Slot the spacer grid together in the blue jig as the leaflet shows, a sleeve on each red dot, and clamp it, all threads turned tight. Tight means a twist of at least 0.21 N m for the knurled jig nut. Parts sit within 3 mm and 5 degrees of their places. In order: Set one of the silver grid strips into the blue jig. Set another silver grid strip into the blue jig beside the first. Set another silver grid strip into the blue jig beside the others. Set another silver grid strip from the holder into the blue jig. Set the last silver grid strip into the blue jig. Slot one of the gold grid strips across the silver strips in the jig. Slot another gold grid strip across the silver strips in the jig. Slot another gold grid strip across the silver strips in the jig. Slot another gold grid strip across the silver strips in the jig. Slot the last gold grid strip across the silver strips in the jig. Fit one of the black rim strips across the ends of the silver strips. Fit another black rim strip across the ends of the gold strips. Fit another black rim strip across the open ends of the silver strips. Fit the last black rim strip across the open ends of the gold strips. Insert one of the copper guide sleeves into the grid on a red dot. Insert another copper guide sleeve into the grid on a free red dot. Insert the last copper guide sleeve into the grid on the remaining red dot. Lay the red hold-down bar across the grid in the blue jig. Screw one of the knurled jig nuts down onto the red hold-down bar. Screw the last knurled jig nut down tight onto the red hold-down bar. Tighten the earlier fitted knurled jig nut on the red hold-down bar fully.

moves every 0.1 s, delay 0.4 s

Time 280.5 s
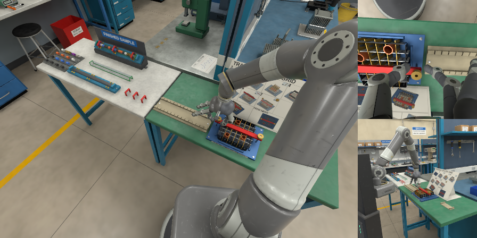C554 R552680375501600501412501548033t500470676i530624657m500527678r470625657e571541309

R486500522m500492499
R469500512m500496499
R478500491m500499500
R488500477m500501500
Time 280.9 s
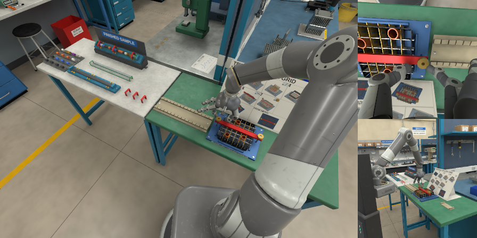C554 R559680384501600500412500548038t500471676i530624657m500532679r470625657e575544311

R480501474
R487500478t500506498
R514500478t500508498
R530500487e514496487
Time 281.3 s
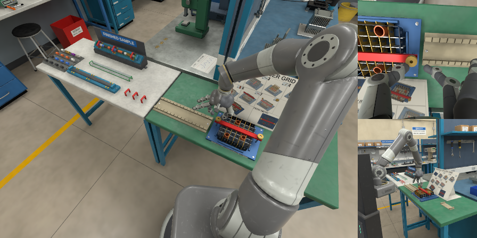C554 R551680385501600501412501548036t500466677i530624657m500526678r470625657e572546314

R521499508t500501500e513506501
R512500523e509511510
R520500526e509511509
R512500522m500493499e505510511
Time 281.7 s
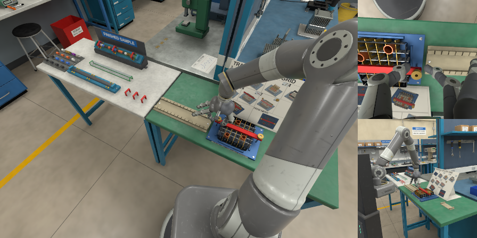C554 R552680375501600501412501548033t500471675i530624657m500527678r470625657e571541309

R485500522m500492498e493510517
R469501512m500496499e487504513
R479501491m500499500e490494498
R489499477m500501500e493489490
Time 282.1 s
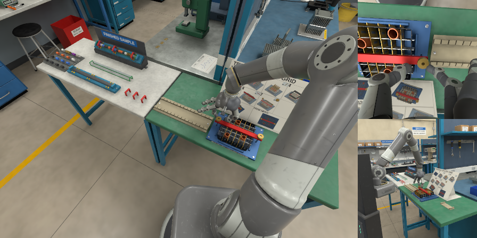C554 R559680384501600500412500548038t500471676i530624657m500532679r470625657e576544311

R480500474e492490491
R486500478t500506499m500501500e495491490
R514501478t500508499e506490483
R530500487e512496487
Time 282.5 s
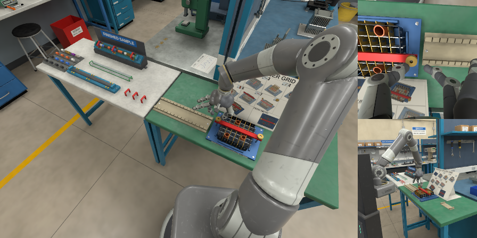C554 R551680385501600501412501548036t500467676i530624657m500526678r470625657e572546314

R521499508t500501500
R512500522
R520500526t500499500
R512501522m500493499
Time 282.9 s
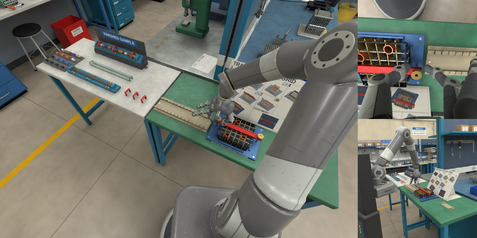C554 R552680375501600501412501548033t500471676i530624657m500527678r470625657e572541309

R485500522t500499500m500491499
R469500513m500495499
R479500492m500499500
R489500477m500501500
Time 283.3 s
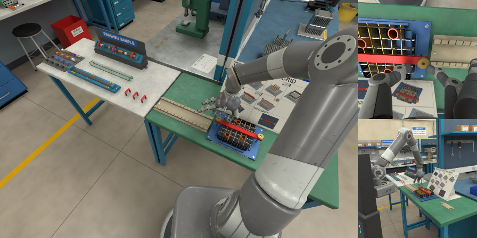C554 R559680383500600500412500548038t500471676i530624657m500533679r470625657e576544311

R480501473m500502500
R481501480t500506499
R501500486
R515500490t500507498
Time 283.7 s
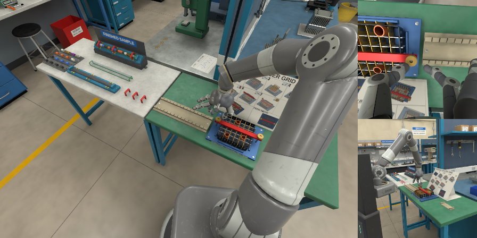C554 R551680385501600501412501548035t500467677i530624657m500526678r470625657e572546314

R511500494t500502499
Rt500499500
hold
hold
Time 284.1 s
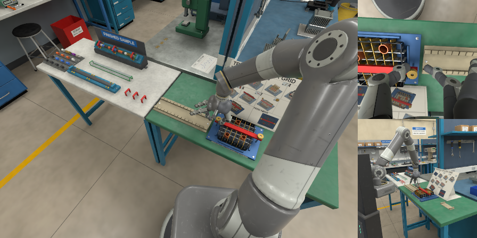C554 R549680377501600501412501548034t500470676i530624657m500527678r470625657e570542310

hold
R509500495
R516500493
R514499505
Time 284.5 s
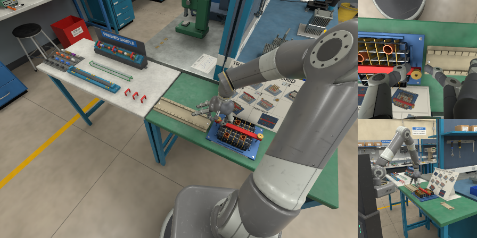C554 R550680377501600501412500548033t500471676i530624657m500527678r470625657e571541309

R509500520
R514500526m500498500
R520500523m500494499e511511509
R499500521m500492499e502511513
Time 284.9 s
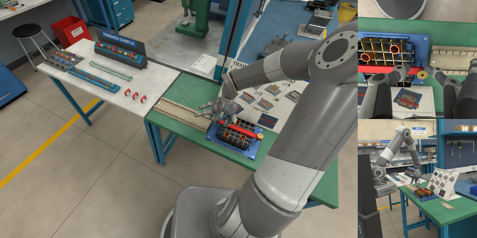C554 R554680375501600501412500548034t500470676i530624657m500528678r470625657e572541308

R473500520m500492498e490509517
R471500504m500498500
R485500483m500501500
R486500473t500502500
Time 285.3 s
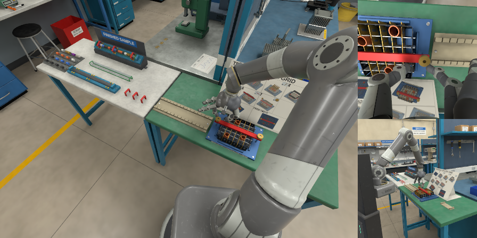C554 R559680385500600500412500548036t500470676i530624657m500530678r470625657e575545312

R480501475
R499501478t500507499
R526501480t500507498
R528500497t500503499
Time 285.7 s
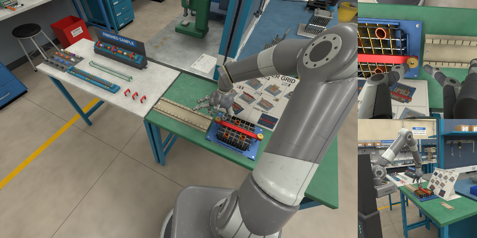C554 R550680384501600501412501548037t500466677i530624657m500526678r470625657e571545314

R514500517t500501500
R513500526t500499501
R520500524m500494499
R500500521t500499500m500493499
